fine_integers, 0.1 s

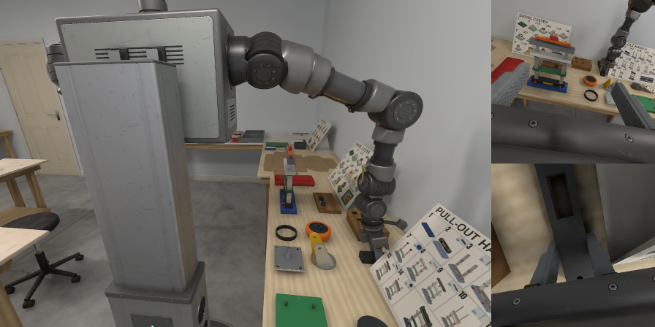R 149 -660 780, -1 -26 -97, -100 1 0, 36. L 469 72 1182, 0 -99 -15, -100 0 0, 110. Base. Camera -523 -279 1353, 94 11 -33, 11 -99 -2
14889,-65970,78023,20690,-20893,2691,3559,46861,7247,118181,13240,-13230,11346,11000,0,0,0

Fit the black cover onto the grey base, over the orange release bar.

14892,-65982,78657,20692,-20899,2693,2563,46870,7237,118182,13237,-13234,11352,11000,-22,1,-1
